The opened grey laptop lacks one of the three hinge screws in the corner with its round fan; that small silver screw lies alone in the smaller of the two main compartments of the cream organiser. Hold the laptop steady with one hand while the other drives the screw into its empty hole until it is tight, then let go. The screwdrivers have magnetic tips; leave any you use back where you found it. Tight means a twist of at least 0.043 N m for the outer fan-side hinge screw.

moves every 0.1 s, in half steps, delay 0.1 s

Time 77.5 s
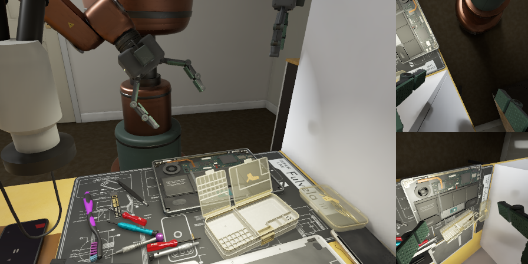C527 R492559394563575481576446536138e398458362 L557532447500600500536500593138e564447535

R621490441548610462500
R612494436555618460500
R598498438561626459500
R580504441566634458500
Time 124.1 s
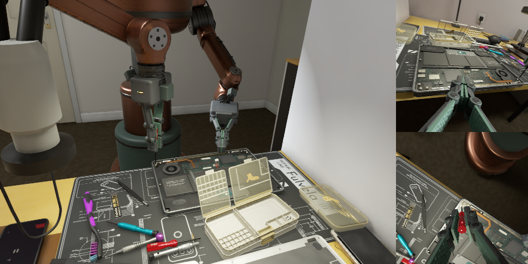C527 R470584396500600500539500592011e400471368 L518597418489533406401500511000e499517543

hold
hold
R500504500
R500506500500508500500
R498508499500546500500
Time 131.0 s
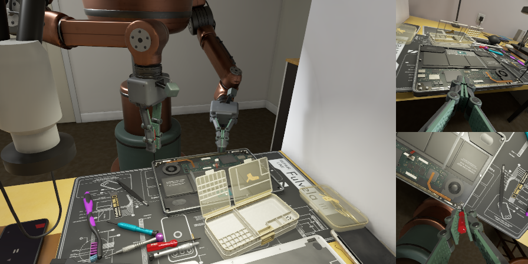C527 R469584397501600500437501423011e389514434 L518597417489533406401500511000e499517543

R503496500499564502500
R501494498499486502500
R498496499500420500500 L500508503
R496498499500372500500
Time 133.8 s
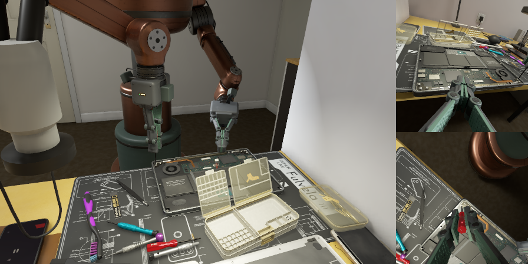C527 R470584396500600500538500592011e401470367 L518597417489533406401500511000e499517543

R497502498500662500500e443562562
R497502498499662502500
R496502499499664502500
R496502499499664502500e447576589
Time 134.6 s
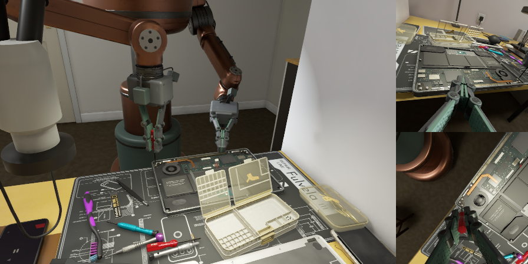C527 R470584396501600500583500445011e384492392 L518597417489533406401500511000e499517543

R495504503499664502500
R495504503499664502500
R496504505499664502500e511580650
R498504506500664500500
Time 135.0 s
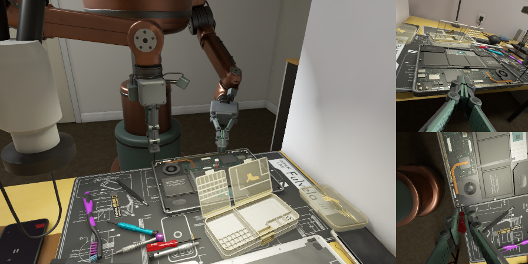C527 R469584396500600500525500403011e382501406 L518597417489533406401500511000e499517543

R498504506500664500500
R502504504500662500500
R506502499502656501500
R506502499502616501500 L500510503
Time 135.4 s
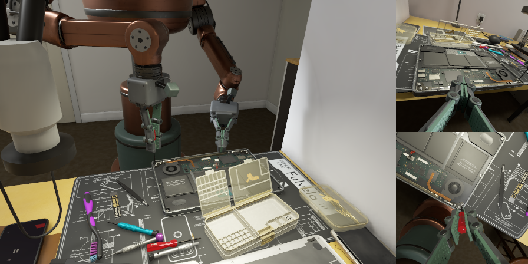C527 R469584396501600500436500423011e389514434 L518597417489533406401500511000e499517543

hold
R502502501499532502500
hold
hold
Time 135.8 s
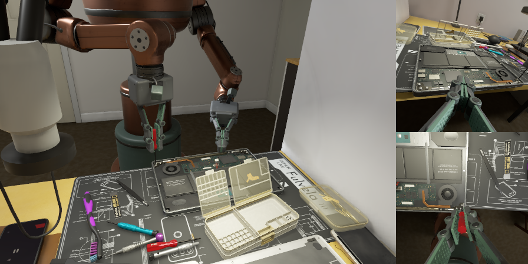C527 R470584396500600500416500445011e393517441 L518597417489533406401500511000e499517543

L499508504
hold
hold
hold
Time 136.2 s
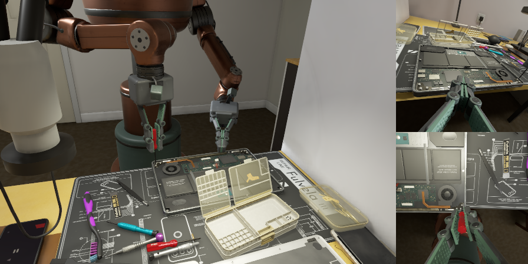C527 R470584396500600500416500446011e394517442 L518597417489533406401500511000e499517543

R500498500
R500496500500492500500 L500510503
R497494500500452500500
R496496502500408500500
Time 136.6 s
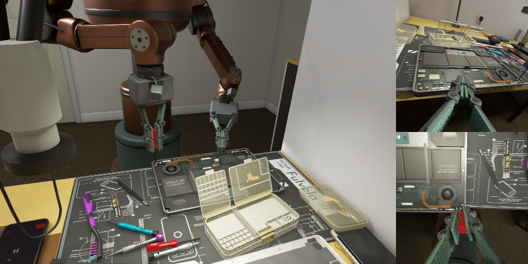C527 R470584397500600500416500445011e394517442 L518597417489533406401500511000e499517543

R494498501500368500500
R494500498502350501500
R495500496502342501500
R497500498502340501500
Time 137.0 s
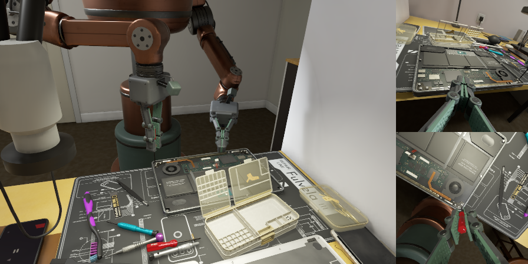C527 R469584396500600499475499403011e385510423 L518597417489533406401500511000e499517543

R500500497503338500500 L500508503
R500500497503338500500e492420359
R498498496503338500500
R498498496502338501500
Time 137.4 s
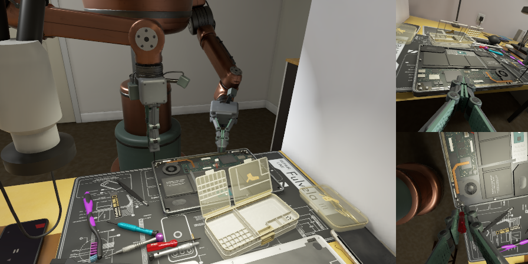C527 R469584396500600499546499411011e382501406 L518597417489533406401500511000e499517543

R500498497502338501500e526418380
R501500496502338501500
R502500497502338501500
R502498497502338501500
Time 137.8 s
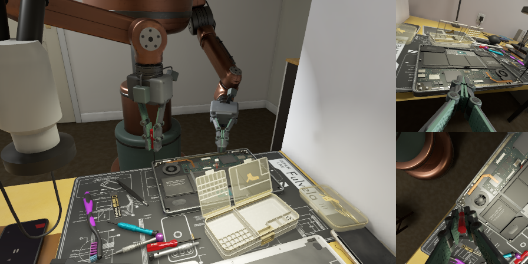C527 R469584396500600499599500485011e387486384 L518597417489533406401500511000e499517543

R503498500502340501500e548428421
R501498498502340501500
R502500501503340500500
R502500501503338500500
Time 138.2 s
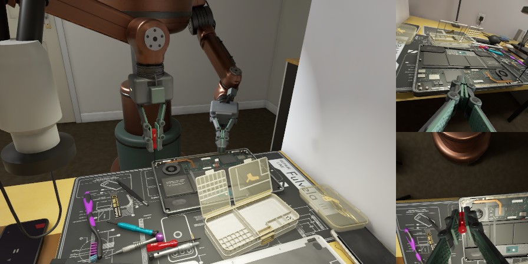C527 R470584396500600499584501555011e393478374 L518597417489533406401500511000e499517543

R502500501501338498500e551446451
R502500501500346500500
R502504501500384500500
R502506501500438500500
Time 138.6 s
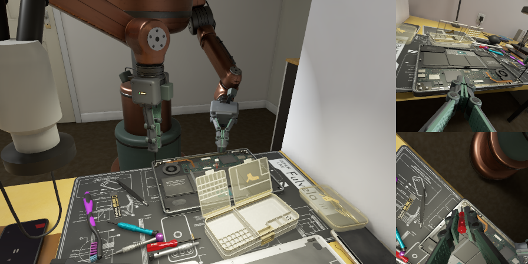C527 R470584396500600500517500599011e401470366 L518597417489533406401500511000e499517543

R500506500502516501500
R498504499500582500500e471528523
R498502499500628500500
R497502498500650500500
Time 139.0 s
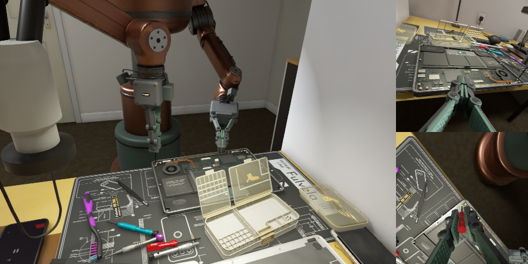C527 R470584396500600500529500596011e401470367 L518597417489533406401500511000e499517543

R497502498500658500500e444558555
R497502498500662500500
R497502498500664500500
R496502499499664502500e444570580
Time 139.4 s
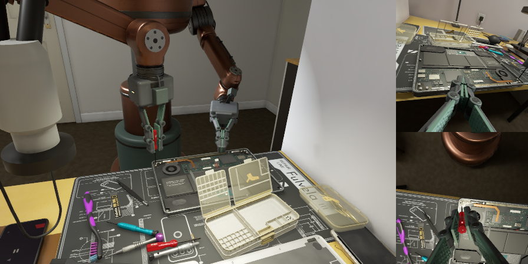C527 R470584396500600500589500545011e393479375 L518597417489533406401500511000e499517543

R496502499499664502500
R496502499499664502500
R494504501499664502500e457580609
R494504501499664502500
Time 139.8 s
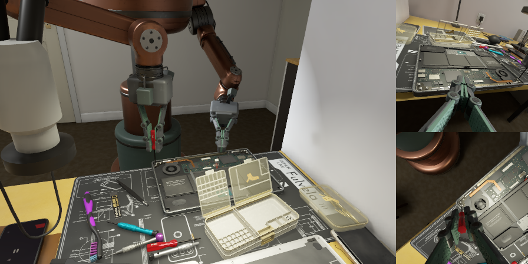C527 R470584396500600500593500463011e386489388 L518597417489533406401500511000e499517543

R496504502500664500500
R495504503500662500500e484584636
R496504505500662500500
R496504505500662500500
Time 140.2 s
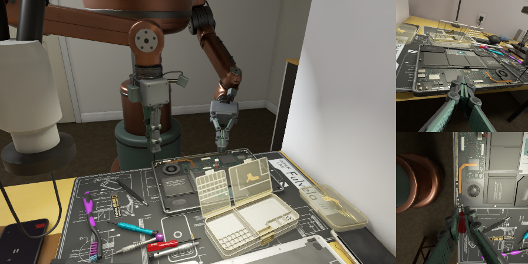C527 R469584396501600500544500410011e383498402 L518597417489533406401500511000e499517543

R496504505499664502500
R498504506500664503500
R500504503500664503500
R503502502502656501500
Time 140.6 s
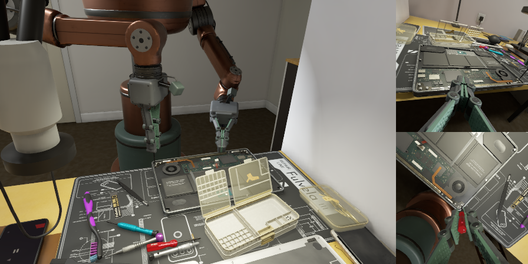C527 R469585397500600500453500412011e386512429 L518597417489533406401500511000e499517543

R506496499499616502500 L499510504
R506492499499562502500
R501492498499484502500
R498496499500418500500
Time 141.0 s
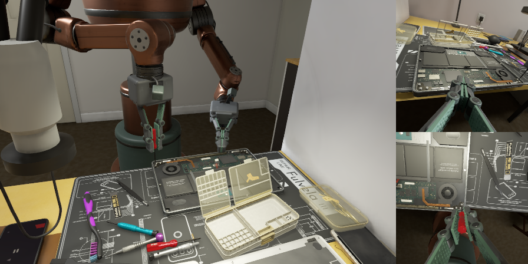C527 R470584397500600500419500441011e393517440 L518597417489533406401500511000e499517543

R496500499500372500500
R494500501501350498500
R496500499501342498500
R496500499503338500500
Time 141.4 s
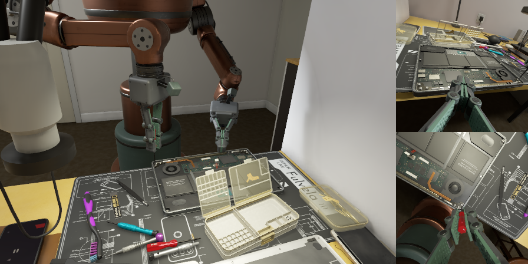C527 R469584396500600499475499403011e385510423 L518597417489533406401500511000e499517543

R497500498502338501500
R498500496502338501500e494420360
R500498497502338501500
R500498497502338501500
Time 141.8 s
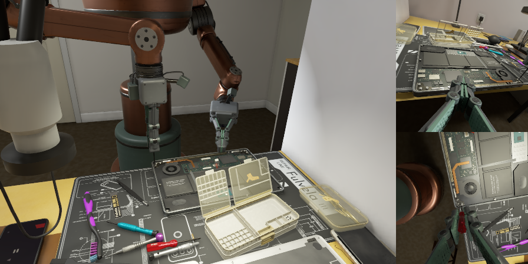C527 R469584396500600499555499417011e383498401 L518597417489533406401500511000e499517543

R500498497502338501500e525416382
R500500497503340500500
R501500498503340500500
R502498497503338500500
